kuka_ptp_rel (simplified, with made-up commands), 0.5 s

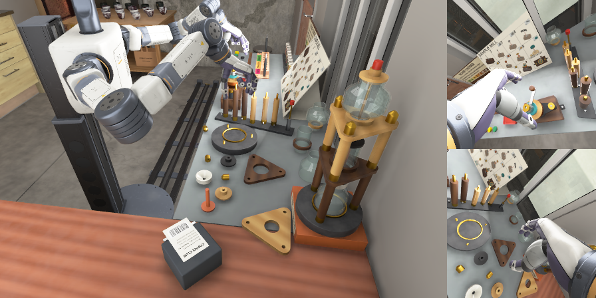R joints 100 60 -76 112 80 -80 32, 541 -241 308, 2 -6 -100, 94 33 0, 70, tips 15 5 124, 24 89 126, 6 91 125, -10 40 66, -21 39 60. L joints 77 47 -51 107 59 -97 47, 582 227 283, 0 0 -100, -100 0 0, 96, tips 15 12 123, 23 -106 124, 6 -106 125, -10 -40 66, -21 -39 60. Torso joints 638. Base. Camera 425 -1056 710, 7 79 -61, 100 -9 0

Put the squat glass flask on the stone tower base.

R: PTP_REL {A1 -4.20, A2 -8.76, A3 -4.43, A4 -20.51, A5 -6.90, A6 8.07, A7 -12.33}
R: GRIP(54.3)
R: SET_thumb({thumb_x 0.0, thumb_y 5.5, thumb_z 0.0})
R: SET_index({index_x -0.5, index_y -3.3, index_z 0.0})
R: SET_middle({middle_x -0.1, middle_y -5.3, middle_z 0.0})
R: SET_little({little_x 0.1, little_y 0.4, little_z -1.0})
L: PTP_REL {A1 0.06, A2 -0.03, A3 0.01, A4 -0.01, A5 0.02, A6 -0.06, A7 0.00}
